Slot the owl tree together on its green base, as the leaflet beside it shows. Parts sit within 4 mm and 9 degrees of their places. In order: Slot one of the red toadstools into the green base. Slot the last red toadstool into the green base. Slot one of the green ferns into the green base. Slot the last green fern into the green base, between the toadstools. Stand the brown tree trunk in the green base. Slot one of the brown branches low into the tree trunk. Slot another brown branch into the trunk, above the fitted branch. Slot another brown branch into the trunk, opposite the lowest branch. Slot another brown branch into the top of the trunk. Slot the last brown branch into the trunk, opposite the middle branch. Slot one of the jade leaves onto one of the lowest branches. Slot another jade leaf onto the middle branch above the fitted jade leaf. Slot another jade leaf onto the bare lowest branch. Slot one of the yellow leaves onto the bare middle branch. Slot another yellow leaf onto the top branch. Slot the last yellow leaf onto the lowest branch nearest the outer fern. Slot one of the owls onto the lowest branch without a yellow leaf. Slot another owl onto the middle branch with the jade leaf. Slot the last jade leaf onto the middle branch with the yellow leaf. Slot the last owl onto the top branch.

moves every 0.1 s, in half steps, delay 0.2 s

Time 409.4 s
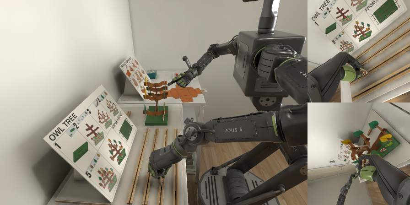C526 R530581484478474406421561502000t533578595i529610621m505540564r490537559l478537555e608565585 L499623364494600502599506488000t515459625i525446626m506446625r490460563l479461557e585545325

L500478500r500500497l500500498
L501468501
L504464502
L504466502r500499498l500499498
L503472500
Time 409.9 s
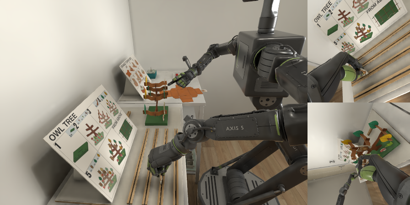C526 R530581484478474406421561502000t533578595i529610621m505540564r490537559l478537555e608565585 L498619364494600502599506488000t515459625i525447626m506445625r490460559l479460553e588545324

L501482501
Lr499499499l500499499
L501496501
hold
Lr500498499l500499500
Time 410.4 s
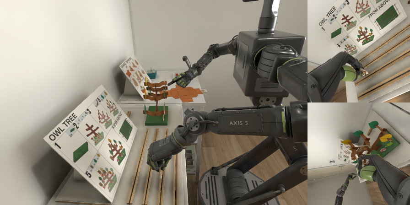C526 R530581484478474406421561502000t533578595i529610621m505540564r490537559l478537555e608565585 L499614364494600502599506488000t515459625i525447626m506445625r490458556l478459551e589545324

R500498500 L501486504
R497500497 L502464509500498500500
R493502493 L503452527
R491502490 L506450557
R488500490 L507452581499498499500
R486500488 L508456591
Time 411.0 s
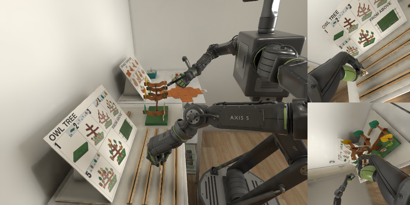C526 R529581483478474406421561502000t533578595i529610621m505540564r490537559l478537555e605565584 L499607368494600502599506489000t515459625i525447626m506445625r490457556l478458551e588545324

R488500490 L509460595500498500500
R492498491e487500498 L509460595500496500500e431476523
R496498493e490504495 L509458595
R497498494 L509456595499498499500
L512462595
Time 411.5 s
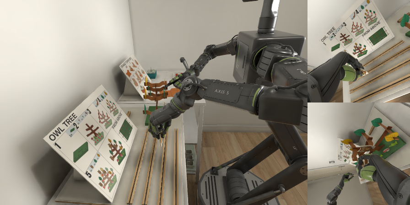C526 R526582479478474406421561502000t533578595i529610621m505540564r490537559l478537555e600566582 L501596393495600501599505491000t515459625i525447626m506445625r490457556l478458551e571540329

L510460597500498500500
L509458595e420458563
L510458594500498500500
L510460594499496499500
L510460594
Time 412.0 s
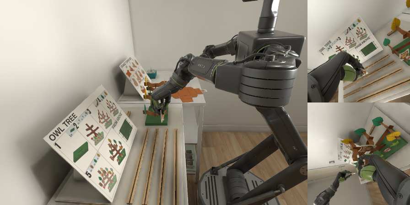C526 R525582479478474406421561502000t533578595i529610621m505540564r490537559l478537555e600566582 L503586418496600501600505493000t515459625i525447626m506445625r490457556l478458551e550529345

L510460594500498500500e443458588
L509460592500498500500e452454593
L509458592500498500500
L510458594500498500500
R501498499 L510458594500498500500
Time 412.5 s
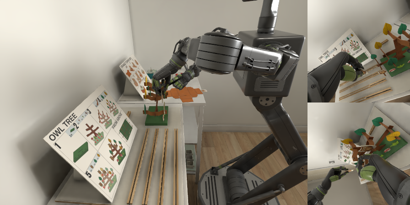C526 R525582479478474406421561502000t533578595i529610621m505540564r490537559l478537555e600566582 L505575444497600499600503496000t515459625i525447626m506445625r490457556l478458551e535518369

L509460592500498500500
L509460590500498500500e489470594
L509460587500498500500e496472593
L509470578t503484494i496510496m500507497e499482582
L509484565500498500500e501492569
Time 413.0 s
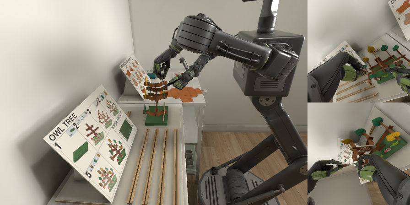C526 R525582479478474406421561502000t533578595i529610621m505540564r490537559l478537555e600566582 L507565469497600499600503498000t515459625i525447626m506445625r490457556l478458551e530510395

L505498544
L503510519
L501514501
L502510496
L502506496
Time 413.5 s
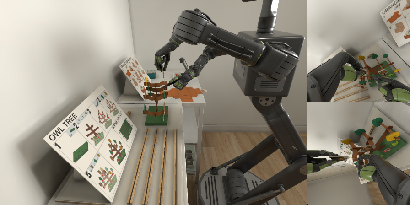C526 R525582479478474406421561502000t533578595i529610621m505540564r490537559l478537555e599566582 L508563482498600498600502499000t515459625i523447626m507446625r490457556l478458551e530510406

hold
hold
hold
Li498509497
hold
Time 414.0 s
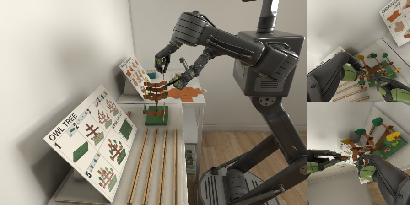C526 R525582479478474406421561502000t533578595i529610621m505540564r490537559l478537555e600566582 L508565482497600499600503499000t515459625i523447626m507446625r490457556l478458551e530511406

hold
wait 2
R502496496 L503498494
R502496493
hold
hold
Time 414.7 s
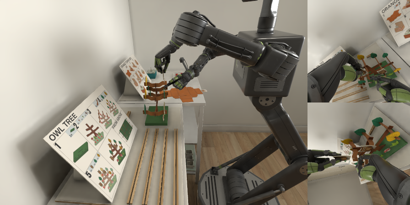C526 R525582479478474406421561502000t533578595i529610621m505540564r490537559l478537555e599565582 L508565482498600499600502499000t515459625i523447626m507446625r490457556l478458551e530511405

hold
R501496499 L504502496503502503500
L509506495506506503500
R502496496 L507506493
L504504496
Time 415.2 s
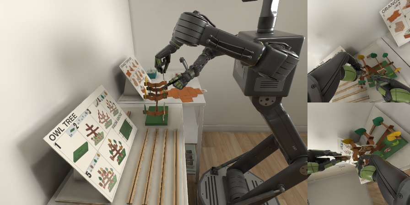C526 R525581479478474406421561502000t533578595i529610621m505540564r490537559l478537555e599565582 L509565481496600500600504498000t515459625i523447626m507446625r490457556l478458551e529511404

L501502499
L501500499
hold
hold
hold
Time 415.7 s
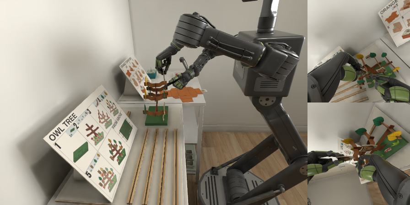C526 R525581479478474406421561502000t533578595i529610621m505540564r490537559l478537555e599565582 L509567481496600501600504496000t515459625i523447626m507446625r490457556l478458551e529512403

L503498497500502500500
L503498500499502501500
L503500500499502501500
hold
L503502497
L502502496
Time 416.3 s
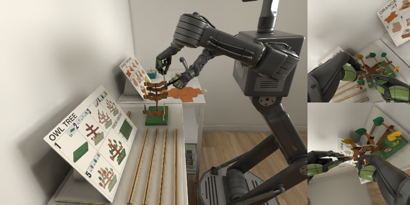C526 R525581479478474406421561502000t533578595i529610621m505540564r490537559l478537555e599565582 L509567481496600500600504495000t515459625i523447626m507446625r490457556l478458551e529512404

L500504497
L501506499
R503496497 L503508497
L503508497
R501494499 L502506496
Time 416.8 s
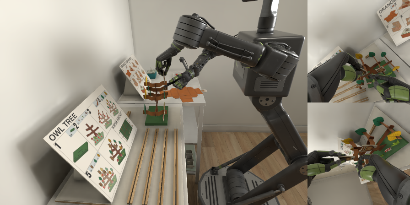C526 R525581479478474406421561502000t533578595i529610621m505540564r490537559l478537555e599565582 L509569481496600500600504495000t515459625i523447626m507446625r490457556l478458551e529513404

L502508496
R500494497 L502510496501500501500
L503512497
R501494499i501498501 L504510496504500502500
Ri502497501 L503508494
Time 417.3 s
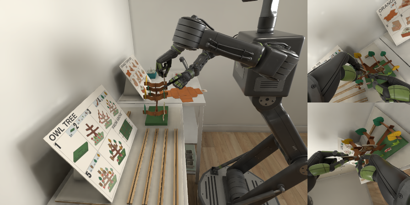C526 R525581479478474406421561502000t533578595i528611621m505540564r490537559l478537555e598564582 L509571481495600501600505495000t515459625i523447626m507446625r490457556l478458551e528514404

L503506494503500503500
L502506496
Ri502497501 L502506496501500501500
R501498499 L502508496501500501500
R501500499i503496501 L503506497501500501500
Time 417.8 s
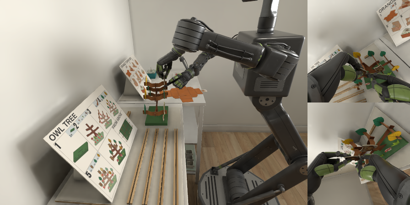C526 R525580479478474406421561501000t533578595i528611621m505540564r490537559l478537555e599564582 L509573481493600503600507495000t515459625i523447626m507446625r490457556l478458551e528515403

R501504499 L503502497
R501506499i503495501 L502498496
R503506500 L502496496
R504506502500500500500 L500494497
R504504502
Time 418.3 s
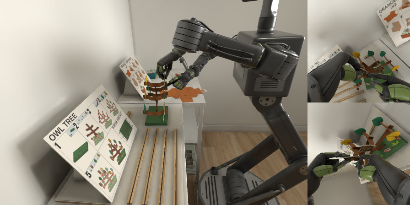C526 R525582479478474406421561501000t533578595i530608621m505540564r490537559l478537555e600566582 L509573481493600504600507495000t515459625i523447626m507446625r490457556l478458551e528516402

Ri499500501
Ri498502500
Ri498503500
Ri499502499
Li499509496m499508496
L503498497
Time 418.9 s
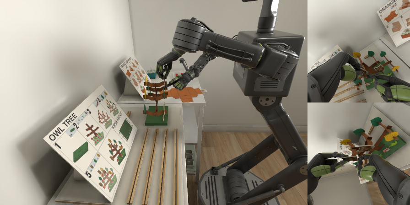C526 R525583480478474406421561501000t533578595i529609622m505540564r490537559l478537555e600567582 L509573481493600504600507495000t515459625i523447626m507446625r490457556l478458551e528516402

hold
hold
L503498497500500503500
hold
Le503492503
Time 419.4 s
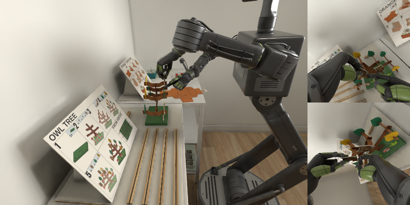C526 R525583480478474406421561501000t533578595i529610621m505540564r490537559l478537555e600567582 L509573481493600504600508495000t515459625i525447626m507446625r490457556l478458551e528515403

hold
Li498508497
hold
hold
L502498496499498501500
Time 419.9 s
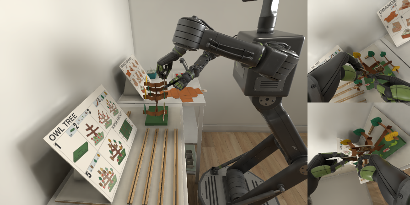C526 R525583480478474406421561501000t533578595i529610621m505540564r490537559l478537555e600567582 L509573481492600503600509495000t515459625i525447626m507446625r490457556l478458551e528514403

L502498496496498501500
L502496496496498501500
L502496496497498500500
hold
hold
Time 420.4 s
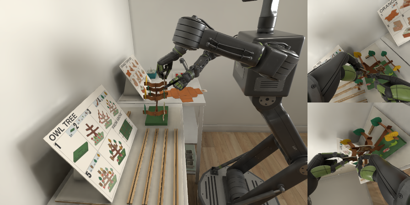C526 R525583480478474406421561501000t533578595i529610621m505540564r490537559l478537555e600567582 L509573480491600501600509496000t515459625i525447626m507446625r490457556l478458551e528514404

hold
L501498499
hold
hold
hold
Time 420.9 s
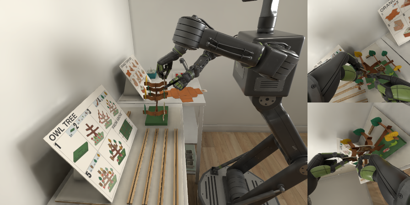C526 R525583480478474406421561501000t533578595i529610621m505540564r490537559l478537555e600567582 L509573480491600500600509497000t515459625i525447626m507446625r490457556l478458551e528514404

R516498512 Lt501492498i498504499m499504498
R531496528 L502498496500502500500t500501500i500501500m500501500
R545492543 L503498497500500500500t500502500i500498500m500498500
R553488549 Lt500504500i501495500m500495500
R552492542 Lt500509499i500488500m500489500r500501502l500501501
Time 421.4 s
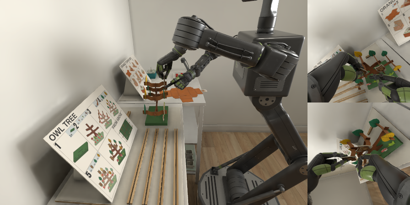C526 R530582484478474406421561501000t533578595i529610621m505540564r490537559l478537555e610566584 L509573480491600500600509496000t515461625i525447626m507445626r490457556l478458551e528514404

R544498530 Lt500522499i499481500m500479500r500504504l501502505
R539502524 L500496497t500527499i501474499m500474500r500501505l500501503
R539502521 L500488497i499480499m500481499r500501503l501502505
R539504521 L502474496m500490500r500499504l501501504
R539504521 L503460494t500504500l501501504
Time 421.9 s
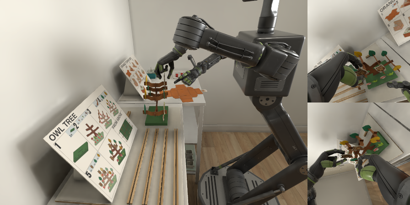C526 R542582494478474406421561501000t533578595i529610621m505540564r490537559l478537555e632567585 L509572480491600500600509497047t515484625i525423626m507421626r490459560l478460555e528514404

R533502518 L509444486i499499500r500499503l500500502
R526500514 L515436472r500500502l500500502
R514500506501500501500 L528452442500498500500
L540472417r500501501e517478427
L546484406r500501501
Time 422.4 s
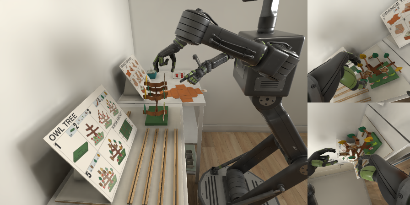C526 R550583499478474406421561501000t533578595i529610621m505540564r490537559l478537555e644567583 L512560477491600501600509496061t515491624i524416625m507415626r490459564l478461559e531508397

L546486409
L541488421r500501501
L535490435
L526492452
L518494464
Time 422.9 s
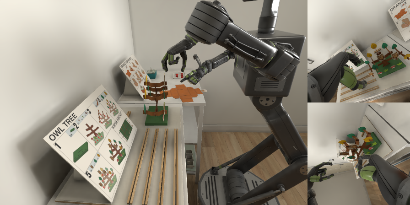C526 R550583499479474406421561501000t533578595i529610621m505540564r490537559l478537555e644567583 L523556454491600501600509497061t515491624i524416625m507415626r490460566l479461560e537506377

L509496481
hold
hold
hold
hold
